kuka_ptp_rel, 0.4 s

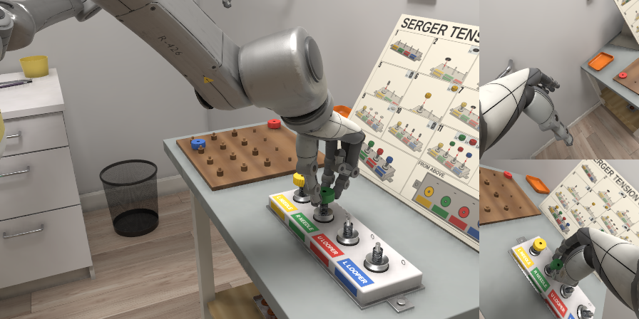R joints 125 76 -146 117 87 -13 30, 633 -327 889, 0 0 -100, 86 51 0, 20, tips 16 32 134, 27 68 136, 7 69 135, -11 47 60. L joints 62 77 -23 123 79 -98 55, 584 340 1086, 0 0 -100, -100 0 0, 104, tips 9 10 133, 25 -112 135, 6 -113 135, -11 -113 131. Torso joints 571. Base. Camera 381 -900 1222, 20 89 -41, 97 -24 -4

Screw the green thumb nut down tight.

R: PTP_REL {A1 -8.03, A2 4.64, A3 10.78, A4 3.51, A5 -21.15, A6 -13.99, A7 28.48}
R: GRIP(4.6)
L: PTP_REL {A1 -0.15, A2 0.16, A3 0.16, A4 0.02, A5 0.10, A6 0.11, A7 -0.07}
